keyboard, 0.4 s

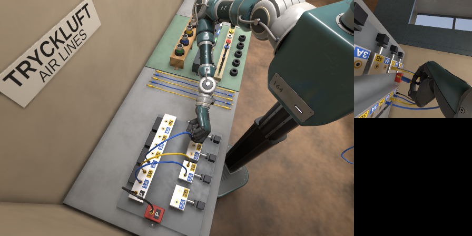R 62 649 258, -68 54 -49, 56 -5 -83, 0, tips 18 39 106, 19 53 108, 7 45 63, -10 43 56, -22 41 51. Base. Camera 821, 1 88 48, 100 -2 0

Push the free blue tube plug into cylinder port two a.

> d27 r1 s102 k3 e18 j4
